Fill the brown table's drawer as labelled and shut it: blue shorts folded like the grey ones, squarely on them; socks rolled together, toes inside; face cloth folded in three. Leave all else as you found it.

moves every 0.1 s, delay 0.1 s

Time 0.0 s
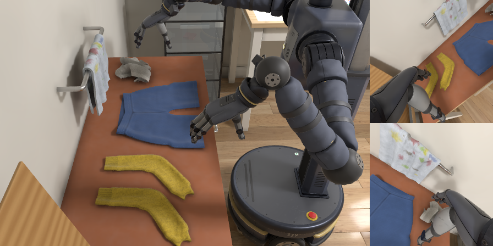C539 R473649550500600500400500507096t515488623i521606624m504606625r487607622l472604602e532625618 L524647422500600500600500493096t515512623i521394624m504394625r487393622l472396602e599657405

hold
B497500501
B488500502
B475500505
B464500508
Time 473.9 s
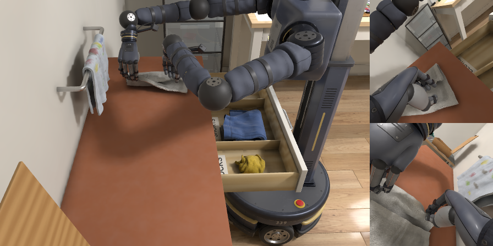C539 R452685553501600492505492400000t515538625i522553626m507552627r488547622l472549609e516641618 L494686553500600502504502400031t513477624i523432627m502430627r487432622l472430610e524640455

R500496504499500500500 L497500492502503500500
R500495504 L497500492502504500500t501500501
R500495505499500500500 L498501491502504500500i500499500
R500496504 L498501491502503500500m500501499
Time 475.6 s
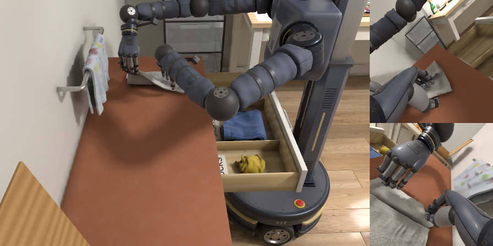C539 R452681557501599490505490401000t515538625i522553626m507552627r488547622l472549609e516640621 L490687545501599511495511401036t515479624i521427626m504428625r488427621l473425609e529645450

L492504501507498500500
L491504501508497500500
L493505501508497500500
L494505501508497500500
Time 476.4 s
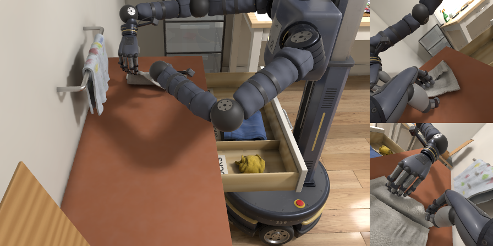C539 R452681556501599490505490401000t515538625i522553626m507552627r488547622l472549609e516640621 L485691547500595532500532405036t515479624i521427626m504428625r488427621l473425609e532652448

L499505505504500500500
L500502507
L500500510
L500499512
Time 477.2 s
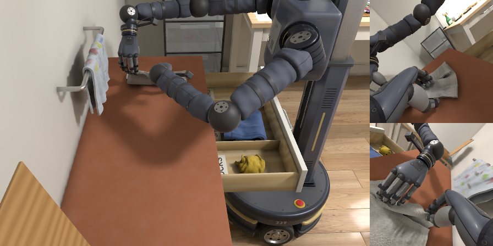C539 R452681556501599490505490401000t515538625i522553626m507552627r488547622l472549609e516640621 L484693554500593537500537407036t515479624i521427626m504428625r488427621l473425609e531656453

L503500504
L506499502
L509499500
L510500499m501500500
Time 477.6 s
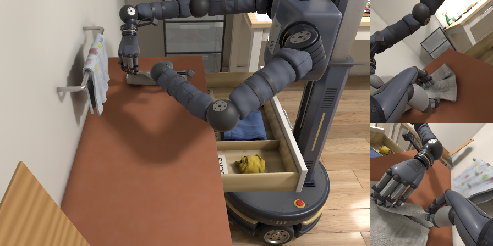C539 R452681556501599490505490401000t515538625i522553626m507552627r488547622l472549609e516640621 L486693557500593537500537407036t515479624i521427626m503428625r488427621l473425609e531656453

L509500499
L506500500
hold
hold
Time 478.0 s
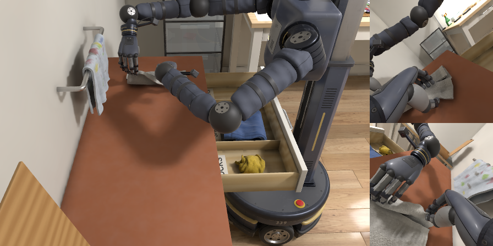C539 R452681556501599490505490401000t515538625i522553626m507552627r488547622l472549609e516640621 L489693556500593537500537407036t515479624i521427626m504428625r488427621l473425609e532656451

hold
L500500498t500507500i500493500m500493500r500493500l500493500
L500499496499499501500
R500499499500500501500 L499498492499497502500
R501499498 L498497490498496503500
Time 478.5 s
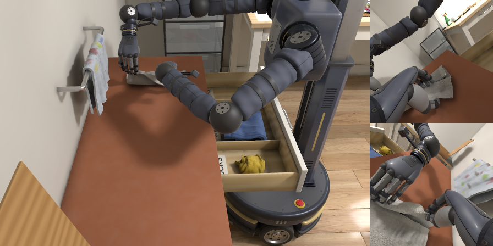C539 R452681556501599490505490401000t515538625i522553626m507552627r488547622l472549609e516640621 L489693555499593537500537407045t515483624i521423626m504423625r488422621l472420609e532656451

R501499499500500502500e500497505 L498496491498497504500
L496496492498497504500
R500499499499500501500 L493495494498497503500
R500500498499500501500 L491494495498497503500e498491498
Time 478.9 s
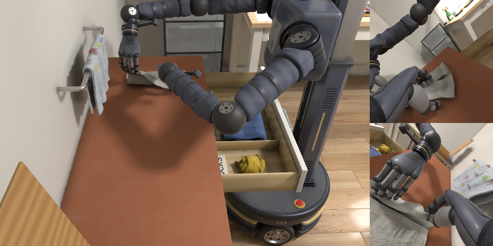C539 R452681556498599490506490401000t515538625i522553626m507552627r488547622l472549609e517639623 L488692551492594534504534406050t515486624i521421626m504421625r488420621l473419609e534653447

R500500499500501502500 L489494496498497503500e497491499
R501499500 L488495498498498503500e496492501
R501499500500500501500 L488496500498498503500
R500499499500500502500 L488497500498498503500
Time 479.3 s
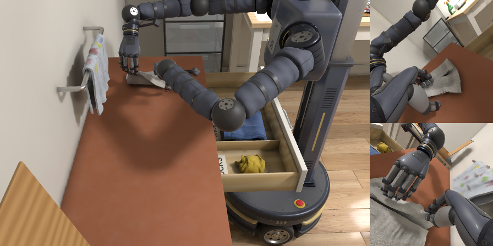C539 R452681555496599489505489401000t515538625i522553626m507552627r488547622l472549609e517640624 L483689549487594530506531405050t515486624i521421626m504421625r488420621l473419609e533650447

L489498501498499503500
R501499499500500501500 L490498502498499503500
L492499501498499502500
L495500501499499502500
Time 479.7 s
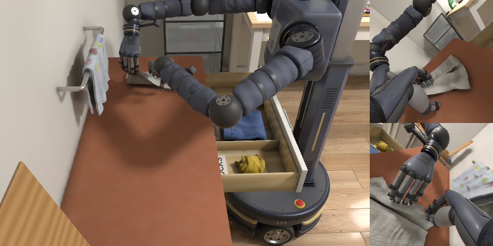C539 R452680555494599489505490401000t515538625i522553626m507552627r488547622l472549609e517640625 L478688550482595527507529404050t515486624i521421626m504421625r488420621l473419609e531648449

R500500499 L498500500499500501500
L500500500
hold
hold
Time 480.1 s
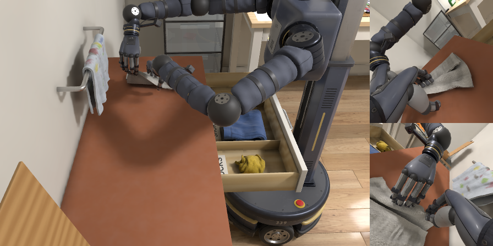C539 R452680555494599489505490401000t515538625i522553626m507552627r488547622l472549609e517640625 L476688550481595526507527404050t515486624i521421626m504421625r488420621l473419609e530648449

L499500500502500500500t500498500i499501500r500505500l500504500
L499501499503500500500t501488499i499506499m500503500
R500500500500500498500 L498503498506500501500t500496500i500504500r500503500l500502500
R500500500500500497500 L496503499508500501500t500490499i500506499r500503500l500504500
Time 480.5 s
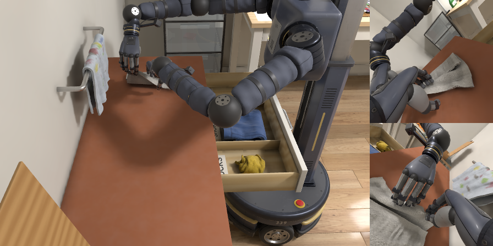C539 R452680555494599489505490401000t515538625i522553626m507552627r488547622l472549609e517640625 L476689550481594529506530405042t516480624i521424625m504422625r488424621l472422609e530649449

R499499500500499497500 L495504498509500500500t501478495i500512498m500507499r500505500l500505500
R499499501500499497500 L495503499510500500500t500498500i500502500m500501500r500504500l500504500
R500500501500500497500 L495504500510499501500t500508501i500497501m500501500r500499500l500498500
R500500501500500497500 L495504502510500501500t499515503l500497500
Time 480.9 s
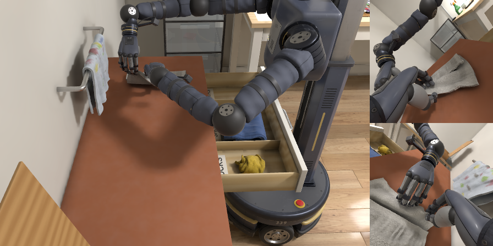C539 R452680555499599489506489401000t515538625i522553626m507552627r488547622l472549609e516639622 L474690550480589542506544410025t516468622i521431624m504427625r488428621l472426609e534656448

R500500501500500497500 L495504505510500501500
R500500500500500498500 L495504508509500501500
R500500500500500498500 L497503510507500500500
L499501511505500500500
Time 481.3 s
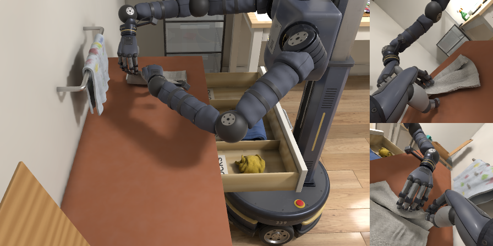C539 R452680555503599489505489401000t515538625i522553626m507552627r488547622l472549609e516639620 L472692553479582554506556417040t515480625i521426625m504426625r488425621l472423609e537664451

R500500501500500499500 L501500511
L501500511
L501500511
L501500511e496498504
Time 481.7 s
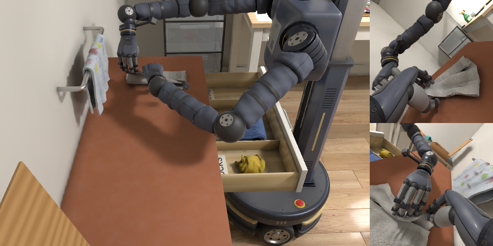C539 R452680556505599489505489401000t515538625i522553626m507552627r488547622l472549609e516639618 L472692557479580556506558419040t515481625i521426625m504426625r488425621l472423609e536667454

L501500508e496497503
L501500505e498499502
Le500500501
hold
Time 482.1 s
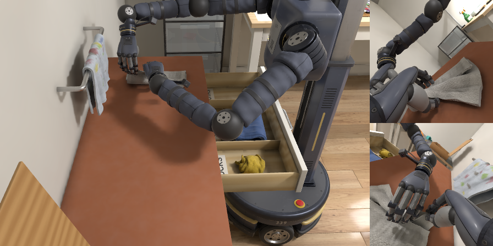C539 R452680555504599489505489401000t515538625i522553626m507552627r488547622l472549609e516638618 L472692560479580556506558419040t515481625i521426626m504426625r488425621l472423609e534667456

R500500500
hold
Lt500498500i500501500r500503500l500503500
L501498496t500493499i500503499m500501500r500506500l500506500
L503496492498499500500t501487498i500506499m500502500
R500499500499500500500 L505494485496498499500t501485497i500507499m500503500
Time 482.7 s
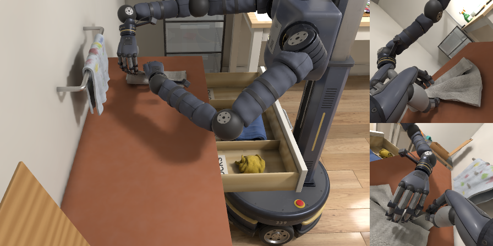C539 R452680556504599489505489401000t515538625i522553626m507552627r488547622l472549609e516638618 L472692560479580556506558419037t515479624i521427625m504426625r488428621l472426609e535666455

L506492480494497499500t501491498r500502500l500502500
R500500500498500500500 L506492479493497499500t500498500m500502500r500503500l500503500
L507492482493496498500t499502501m500502500r500503500l500504500e502475481
R500500501498500500500 L508492488494493497500t499504501i500499500r500503500
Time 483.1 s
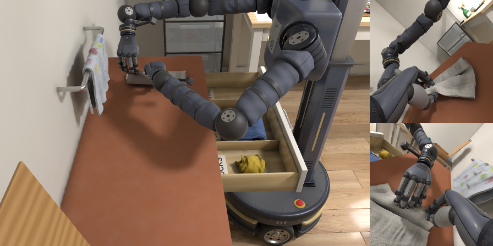C539 R452680555505599487505487401000t515538625i522553626m507552627r488547622l472549609e516639619 L475689552478584549510552415020t516466622i521434624m504429625r488432621l472430609e536659448

R500500501497500501500 L509492493494490496500i500499501
R500500501497500501500 L510493495495487495500t500503501r500502500l500501500
R501500501498500500500 L511493496496485495500t500503501
R501500500498500500500 L511493497496485495500t500509501i500495500m500497500r500492500l500492500
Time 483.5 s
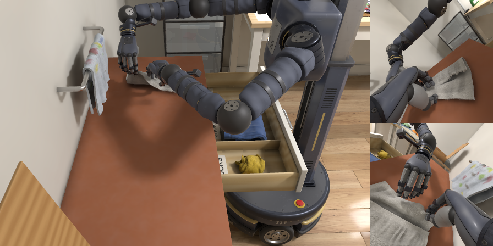C539 R452680556504599484505484401000t515538625i522553626m507552627r488547622l472549609e516640620 L478686547476590537525543413023t515470623i521433625m504430625r488435621l472433609e536647441

R500500500497500500500 L510493498496485495500
L505495499498490497500
hold
hold
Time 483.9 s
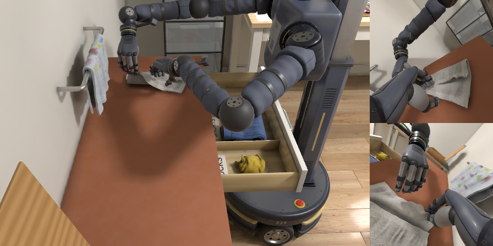C539 R452680556504598481505480402000t515538625i522553626m507552627r488547622l472549609e517641621 L482683546475593528544537418036t515478624i521428625m504428625r488428621l472426609e537645440

L501499500500498499500
R500500500499500500500 L503499500499495499500
R500500500498500500500 L506498499498491497500
R500500501498500500500 L507497499498487496500
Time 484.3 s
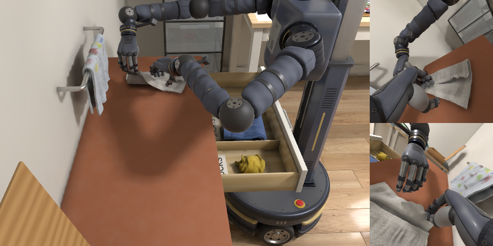C539 R452680555504598480505480402000t515538625i522553626m507552627r488547622l472549609e517641621 L483683546475593527548536420036t515479624i521428625m504427625r488427621l472425609e537645440

R500500501498500500500 L508497499497485496500
R501500500497500500500 L507497499497484496500
R501500500497500501500 L507497499497483495500
R500500501497500501500 L507498500497483495500
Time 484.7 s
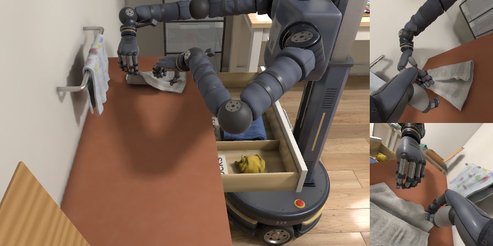C539 R452680555504597477505476403000t515538625i522553626m507552627r488547622l472549609e517643622 L486682545476595518566530431036t515479624i521428625m504427625r488427621l472425609e536649442

L506498500497484496500
R500500500498500500500 L505498500497484496500
R500500500497500500500 L504498499497484495500
R500500500497500500500 L504498500497484495500e486497518
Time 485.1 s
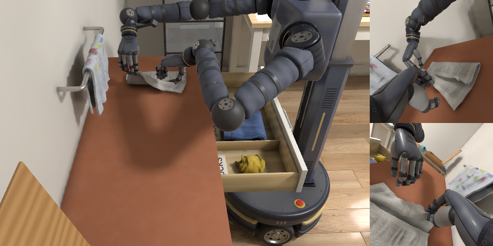C539 R452680555503596473505473404000t515538625i522553626m507552627r488547622l472549609e517644623 L488681545480597509583522449036t515479624i521428625m504427625r488427621l472425609e532651448

R500500501497500500500 L503499500497484496500
R500500501497500500500 L503500500498484496500
R501500500498500500500 L502500500499483496500
R501500500498500500500 L501500501500483497500
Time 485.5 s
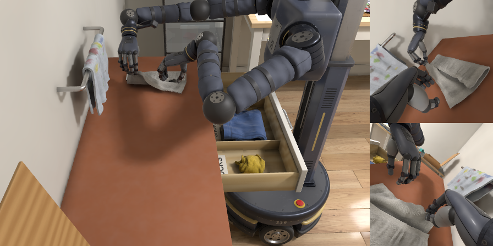C539 R452681556503595469505468405000t515538625i522553626m507552627r488547622l472549609e518646624 L490681544486599501595514473036t515479624i521428625m504427625r488427621l472425609e525651458

R500500500497500500500 L501501501500484498500
R500500501497500500500 L502501501501484498500
R500500501498500500500 L501501501501483498500
R500500501498500501500 L501501501500483498500e492501519
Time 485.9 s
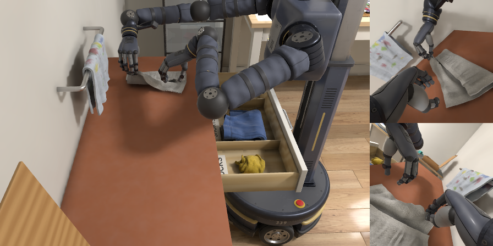C539 R452681556504594465505465407000t515538625i522553627m507552627r488547622l472549609e518647624 L491681544489599500599511498036t515479624i521428625m504427625r488427621l472425609e522653466

R500500500497500501500 L501502501500483498500e491494518
R500500501497500500500 L501502501501483498500e492491516
R501500501498500500500 L501502501501483498500e492490515
R501500500498500500500 L501502501501483498500e492489515
